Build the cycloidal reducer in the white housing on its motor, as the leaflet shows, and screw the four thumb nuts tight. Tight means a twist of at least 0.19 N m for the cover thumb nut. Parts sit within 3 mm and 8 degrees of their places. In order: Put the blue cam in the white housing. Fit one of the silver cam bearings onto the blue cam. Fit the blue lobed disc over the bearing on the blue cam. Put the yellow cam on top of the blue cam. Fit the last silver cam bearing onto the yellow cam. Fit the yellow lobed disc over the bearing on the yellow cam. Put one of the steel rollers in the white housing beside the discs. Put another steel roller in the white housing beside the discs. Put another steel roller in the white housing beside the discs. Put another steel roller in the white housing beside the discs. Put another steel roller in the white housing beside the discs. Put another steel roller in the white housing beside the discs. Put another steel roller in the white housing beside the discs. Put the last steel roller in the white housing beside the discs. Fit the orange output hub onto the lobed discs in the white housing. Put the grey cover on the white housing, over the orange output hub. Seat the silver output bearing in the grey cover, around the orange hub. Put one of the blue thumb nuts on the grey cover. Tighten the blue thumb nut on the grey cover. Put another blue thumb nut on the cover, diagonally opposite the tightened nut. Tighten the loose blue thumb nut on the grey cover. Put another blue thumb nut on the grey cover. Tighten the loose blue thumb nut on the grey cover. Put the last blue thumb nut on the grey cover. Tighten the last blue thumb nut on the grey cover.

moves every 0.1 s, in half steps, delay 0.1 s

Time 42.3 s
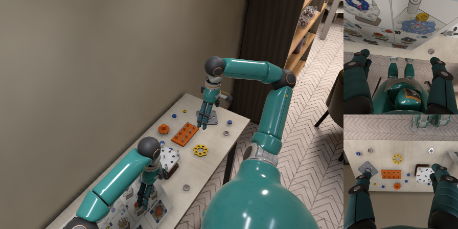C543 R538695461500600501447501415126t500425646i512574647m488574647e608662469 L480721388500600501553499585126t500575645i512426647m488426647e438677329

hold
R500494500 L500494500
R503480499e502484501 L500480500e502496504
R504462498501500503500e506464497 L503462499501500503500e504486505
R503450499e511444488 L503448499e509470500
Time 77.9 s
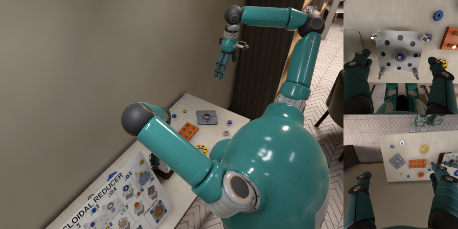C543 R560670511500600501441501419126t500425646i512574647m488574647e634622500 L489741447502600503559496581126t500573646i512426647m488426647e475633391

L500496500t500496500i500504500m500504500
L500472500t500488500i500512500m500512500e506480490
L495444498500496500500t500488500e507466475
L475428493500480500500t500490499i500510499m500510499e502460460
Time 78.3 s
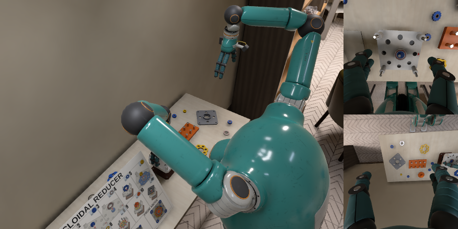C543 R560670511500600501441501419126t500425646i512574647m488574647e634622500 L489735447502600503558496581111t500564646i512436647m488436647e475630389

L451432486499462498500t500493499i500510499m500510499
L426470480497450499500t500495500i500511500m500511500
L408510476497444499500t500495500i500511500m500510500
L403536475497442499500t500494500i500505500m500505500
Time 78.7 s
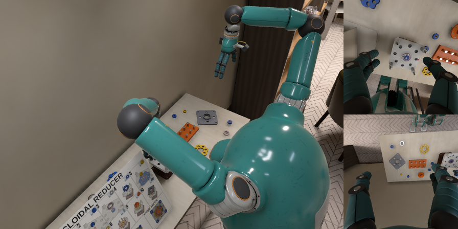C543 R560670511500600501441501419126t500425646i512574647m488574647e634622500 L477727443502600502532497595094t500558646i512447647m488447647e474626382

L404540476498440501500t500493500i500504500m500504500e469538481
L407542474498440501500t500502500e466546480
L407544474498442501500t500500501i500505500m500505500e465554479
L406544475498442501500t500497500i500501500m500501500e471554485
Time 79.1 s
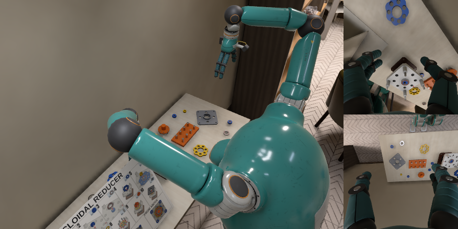C543 R560670511500600501441501419126t500425646i512574647m488574647e634622500 L453737437502600501482500598085t500555646i512452647m488452647e465637377

L408544476500442500500t500496500i500501500m500502500
L421550478500452500500t500494500i500502500m500503500e475558493
L435554482500464500500t500498500i500499500m500499500e479560496
L459552489500480500500e489548504
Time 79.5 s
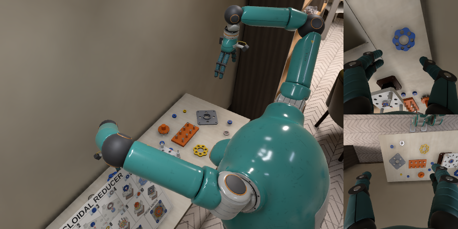C543 R560671511500600501441501419126t500425646i512574647m488574647e634622500 L436748432503600500447501585078t500549646i512454647m488455647e460650375

L485538497e495530507
L498524501
hold
L500500500
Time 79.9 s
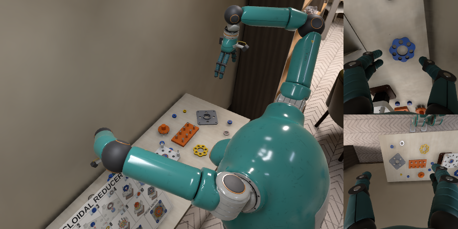C543 R560670511500600501441501419126t500425646i512574647m488574647e634622500 L433754432503600501445501583079t500549646i512453647m488453647e459655376

hold
hold
hold
L500516500498500501500
L498532501
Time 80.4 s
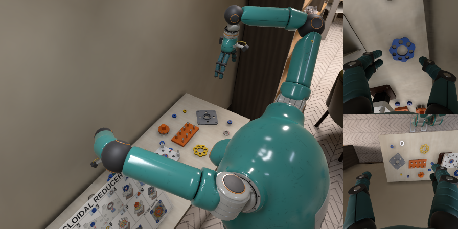C543 R560670511500600501441501419126t500425646i512574647m488574647e634622500 L433754432502600501445501583079t500549646i512453647m488453647e459655376

L498542501
L497538502500498500500
L498532501
L500524500
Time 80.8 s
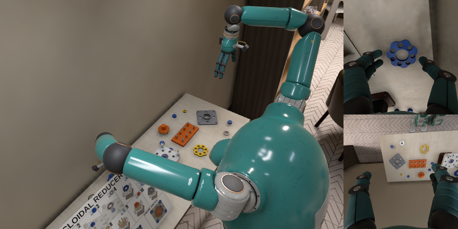C543 R560671511500600501441501419126t500425646i512574647m488574647e634622500 L433762432502600500444502583079t500549646i512453647m488453647e459660378

L499514498
hold
L499504498497500499500
hold
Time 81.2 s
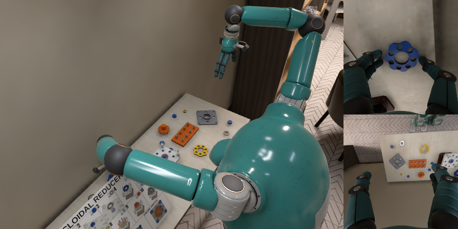C543 R560670511500600501441501419126t500425646i512574647m488574647e634622500 L433764432502600500444501583079t500549646i512453647m488453647e459662379

hold
Lt500497500i500504500m500504500
L501504497499500498500t500496500i500505500m500505500
Lm500505500
L501504497t500496500i500505500m500505500
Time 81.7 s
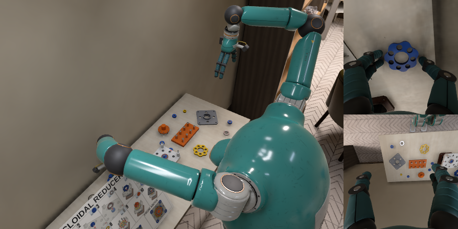C543 R560671511500600501441501419126t500425646i512574647m488574647e634622500 L433764432502600500444501583076t500548646i512455647m488455647e459662379

Lt500496500i500505500m500505500
Lt500496500i500505500m500505500
Lt500496500i500505500m500505500
Lt500495500i500505500m500505500
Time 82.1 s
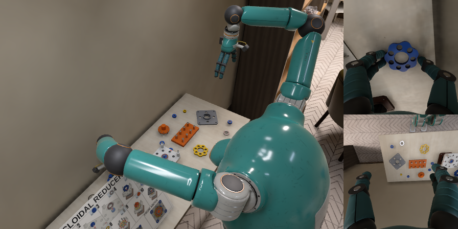C543 R560671511500600501441501419126t500425646i512574647m488574647e634622500 L433764432502600500444502583068t500546645i512460647m488461647e459662379

Lt500495500i500505500m500505500
Lt500495500i500505500m500505500
Lt500499500i500501500m500501500
Lt500495500i500503500m500502500
L501502497m500503500
L501488497t500494500
L502468499
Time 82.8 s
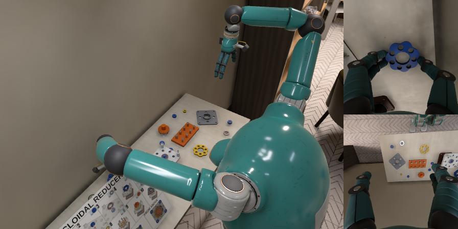C543 R560671511500600501441501419126t500425646i512574647m488574647e634622500 L433764432502600500444502583064t500545645i512463647m488463647e459662379

L512442509500506500500i500504500
L527428519500518500500
L545424530500534500500
L556426537500546500500
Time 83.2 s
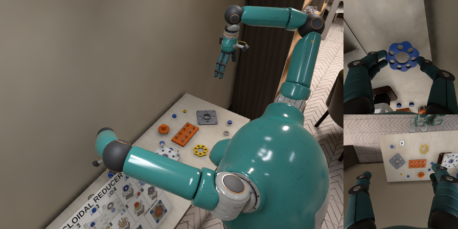C543 R560670511500600501441501419126t500425646i512574647m488574647e634622500 L437751434502600499453501588063t500544646i512462647m488463647e461652377

L563428542499552498500
L566430543499554498500e522454518
L569432541500554500500
L575438538500552500500
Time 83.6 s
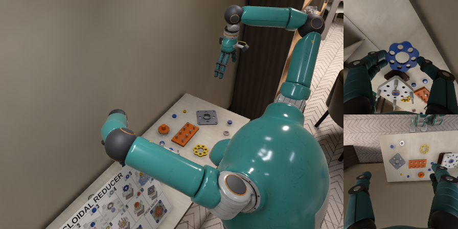C543 R560671511500600501441501419126t500425646i512574647m488574647e634622500 L451736443502600499491501600063t500544646i512463647m488463647e465642380

L586454530500552500500
L598476518499554498500
L600500503501554497500
L599520492502552499500
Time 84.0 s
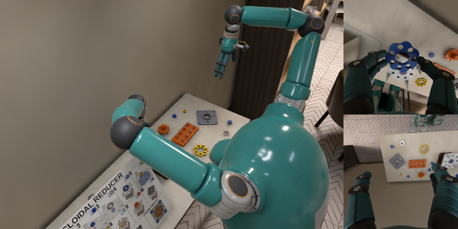C543 R560670511500600501441501419126t500425646i512574647m488574647e634622500 L470727449501600499531501595063t500544646i512463647m488463647e469636383

L590536488502542499500
L572546489499532498500
L544546493499518498500e507512524
L519540496
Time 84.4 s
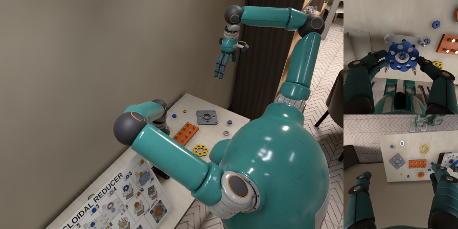C543 R560670511500600501441501419126t500425646i512574647m488574647e634622500 L488735446501600499557500582063t500544646i512463647m488463647e470638388

L503522498
hold
L500500500
hold
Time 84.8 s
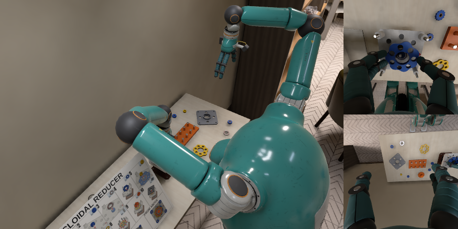C543 R560670511500600501441501419126t500425646i512574647m488574647e634622500 L489739446501600500558500582063t500544646i512463647m488463647e470639389

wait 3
L499502498
L499504498501502502500
L499506498
L499508498
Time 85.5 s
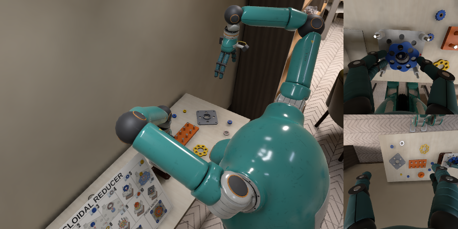C543 R560670511500600501441501419126t500425646i512574647m488574647e634622500 L489740446500600500558500581063t500544646i512463647m488463647e470639389

L500510500
L500512500
L500510500
L500510500
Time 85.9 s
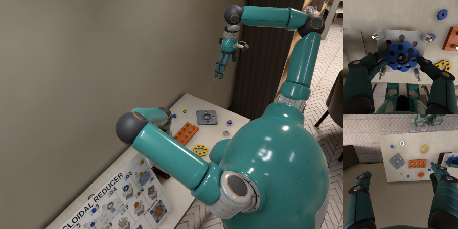C543 R560671511500600501441501419126t500425646i512574647m488574647e634622500 L489742446501600500558500581063t500544646i512463647m488463647e470640389

L500510500
L500510500
L500500500
hold
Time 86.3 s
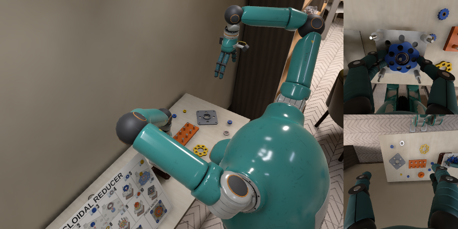C543 R560671511500600501441501419126t500425646i512574647m488574647e634622500 L489743446500600500558500581063t500544646i512462647m488463647e470641390

hold
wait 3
L499498498
L499490498
L500484500
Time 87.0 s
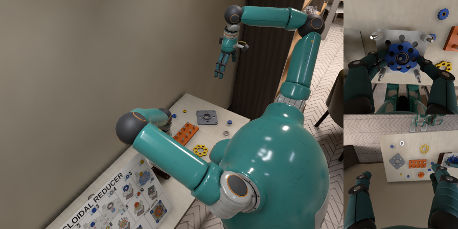C543 R560670511500600501441501419126t500425646i512574647m488574647e634622500 L489743446500600500558500581063t500544646i512462647m488463647e470640389

L500488500
L500496500
hold
hold
hold
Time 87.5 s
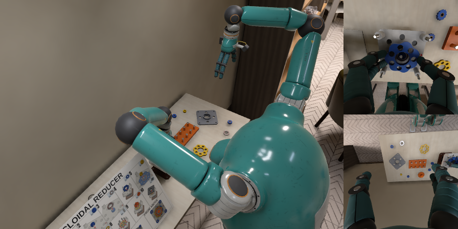C543 R560670511500600501441501419126t500425646i512574647m488574647e634622500 L489740446500600500558500581063t500544646i512462647m488463647e470639389

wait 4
L499502498503498501500
L499504498511498499500
L499502498512498498500
hold
L499502498
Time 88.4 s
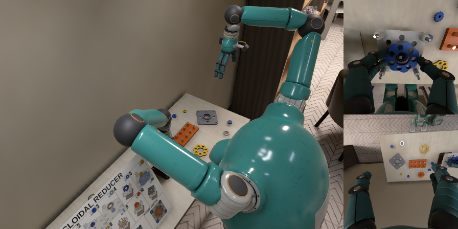C543 R560670511500600501441501419126t500425646i512574647m488574647e634622500 L489741446501600506557494582063t500544646i512462647m488463647e469639386

L500508500
L500510500
L500510500
L500508500
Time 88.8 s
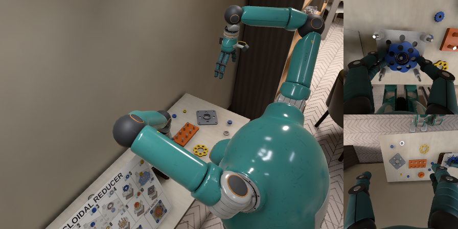C543 R560671511500600501441501419126t500425646i512574647m488574647e634622500 L489743446501600506557494582063t500544646i512462647m488463647e468640387

L500510500
L502510499
L502508499
L500500500
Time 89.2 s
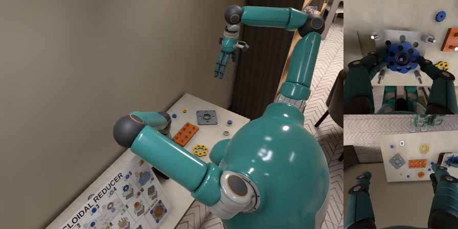C543 R560670511500600501441501419126t500425646i512574647m488574647e634622500 L489744446501600506557494582063t500544646i512462647m488463647e468641387

hold
hold
hold
hold
hold
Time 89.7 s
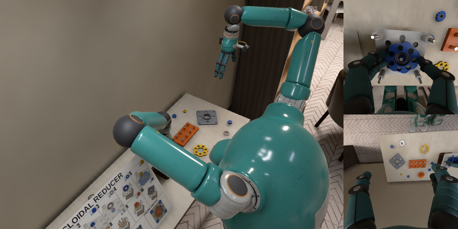C543 R560670511500600501441501419126t500425646i512574647m488574647e634622500 L489744446501600506557494582063t500544646i512462647m488463647e468641387

hold
L503500501
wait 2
L500502500
hold
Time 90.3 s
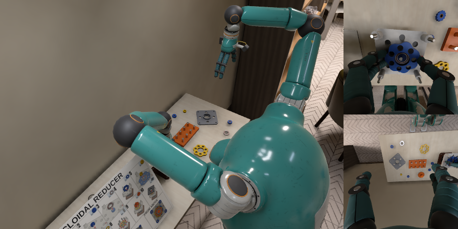C543 R560670511500600501441501419126t500425646i512574647m488574647e634622500 L489744446501600506557494582063t500544646i512462647m488463647e468641387

L500504500
hold
L500500500
hold
hold
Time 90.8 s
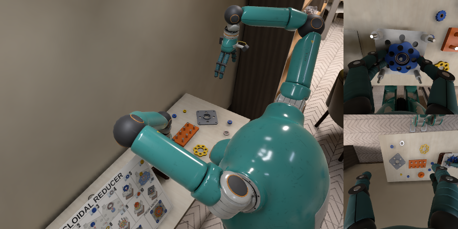C543 R560671511500600501441501419126t500425646i512574647m488574647e634622500 L489744446501600506557494582063t500544646i512462647m488463647e468641387

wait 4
L501502502498500501500
L501502502497500502500
L501502502496500505500
L499502503496500505500
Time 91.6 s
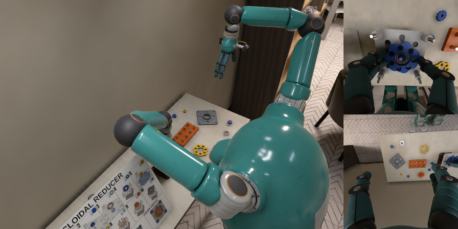C543 R560670511500600501441501419126t500425646i512574647m488574647e634622500 L489744446500600504557497582063t500544646i512462647m488463647e469640389

hold
L500502500498500501500
hold
hold
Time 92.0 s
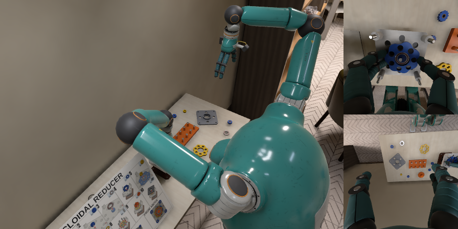C543 R560670511500600501441501419126t500425646i512574647m488574647e634622500 L489744446498600502557499582063t500544646i512462647m488463647e470641390

L500500500t500496500i500504499
Lt500498500i500502500m500501500
Lt500501500i500499500m500499500
Lt500502500i500498500m500498500
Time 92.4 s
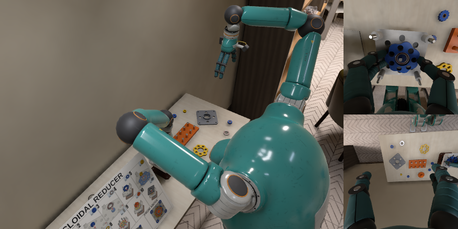C543 R560670511500600501441501419126t500425646i512574647m488574647e634622500 L489744446498600502557499582064t500544646i512462647m488463647e470641390

Lt500503500i500497500m500496500
Lt500503500i500496500m500496500
hold
Lt500499500
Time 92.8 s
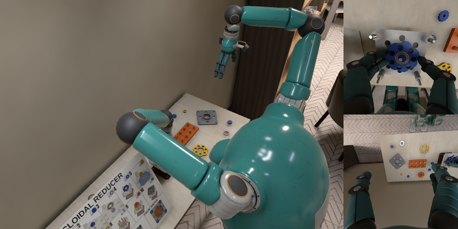C543 R560670511500600501441501419126t500425646i512574647m488574647e634622500 L489744446498600502557499582071t500547646i512458647m488459647e470641390

Li500497500m500496500
hold
hold
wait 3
R502500503500502500500
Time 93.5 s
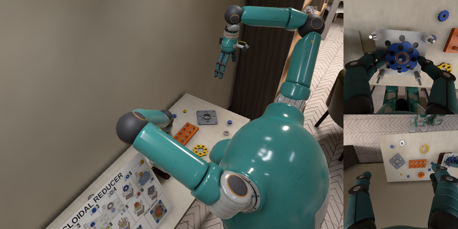C543 R560670511500600501441501419126t500425646i512574647m488574647e634622500 L489744446498600502557499582073t500546646i512456647m488456647e470641390

R508502509501504502500
R511504515500504504500e515510503
R514508517500506504500e517512502
R516510521500508504500e519516505
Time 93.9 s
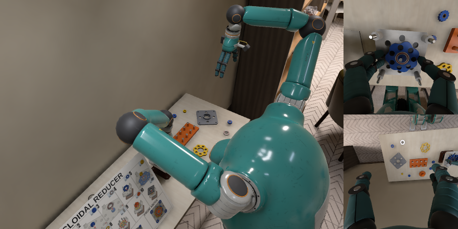C543 R562671513498600501439499421126t500425646i512574647m488574647e636623501 L489744446498600502557499582073t500546646i512456647m488456647e470641390

R517514522498508504500e522522510
R517516525497508506500e525526511
R518522527497508506500e523530512
R515526526497508506500e521536516
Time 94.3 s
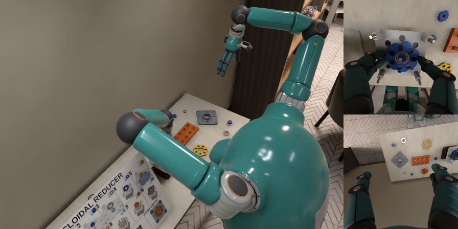C543 R566675519493600499434495425126t500425646i512574647m488574647e642630503 L489744446498600502557499582073t500546646i512456647m488456647e470641390

R510530522496506505500e518538520
R505536518496504505500e513542523
R500540516496504505500e508542523
R491544512493502504500e497544527
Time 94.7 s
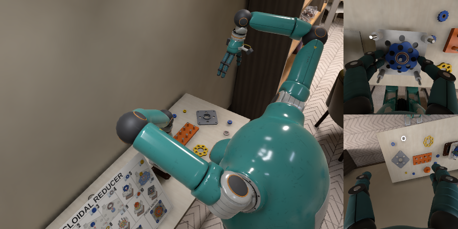C543 R567683523489599496431489428126t500425646i512574647m488574647e645639508 L489744446498600502557499582073t500546646i512456647m488456647e470641390

R485544506495498503500e492544527
R478546501494494501500e487544533
R472544495496492500500e477540532
R464546488497490499500e469538531
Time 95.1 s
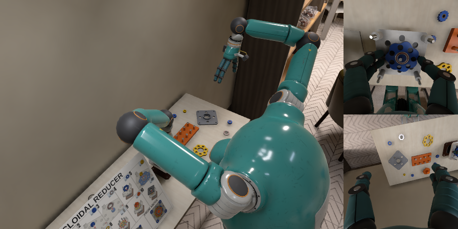C543 R563693524488599491434485426126t500425646i512574647m488574647e642649515 L489744446498600502557499582073t500546646i512456647m488456647e470641390

R462540485499490498500e463528528
R461538481501488497500e459522525
R459530477502486496500e456514523
R461530476504486495500e453510522
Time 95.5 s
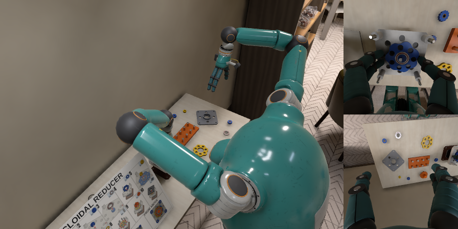C543 R554701520491599490441487421126t500425646i512574647m488574647e633654521 L489744446498600502557499582073t500546646i512456647m488455647e470641390

R462522478505486497500e454504517
R465520479507484496500e455500514
R469518478507486496500e456498511
R473514481509488495500e458490508
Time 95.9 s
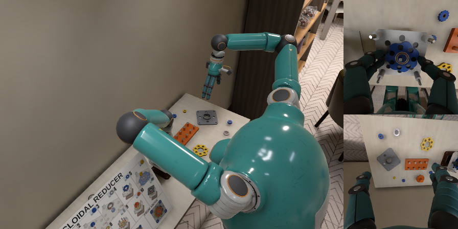C543 R547706515495600494449493414126t500425646i512574647m488574647e623654524 L489744446498600502557499582073t500546646i512456647m488455647e470640390

R477512483509488495500e462490506
R480504486507490496500e470490503
R486506487505492497500e478488501
R489506493505494497500
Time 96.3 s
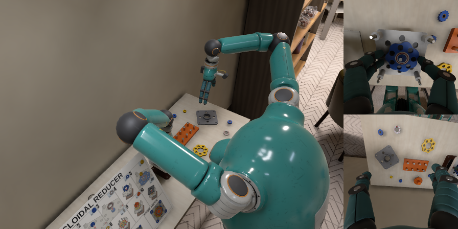C543 R542708512499600499456499410126t500425646i512574647m488574647e616652525 L489744446498600502557499582073t500546646i512456647m488455647e470641390

R493502495503496498500
R496502498502498499500
hold
hold
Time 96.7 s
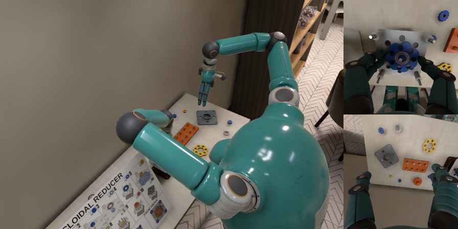C543 R541708511500600501458501409126t500425646i512574647m488574647e614652525 L489744446498600502557499582073t500546646i512456647m488455647e470641390

hold
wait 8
R494508506t500503500i500497500m500497500 L500472500
R487518514t500512500i500489500m500489500 L500440500
R487520517i500488500m500488500 L498414501
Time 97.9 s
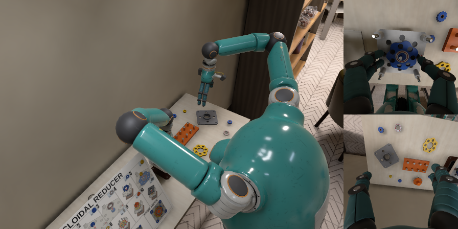C543 R540710513500600501458501409123t500429646i512570647m488570647e613653526 L489738446498600502557499582073t500546646i512456647m488455647e470637388

R488520519t500510499i500489499m500489499 L497402499499500498500
R488520519t500507499i500490499m500490499 L497394499
R487522517t500506500i500489500m500489500 L497394499e514452464
R487522517t500506500i500488500m500488500 L494394494e514456464
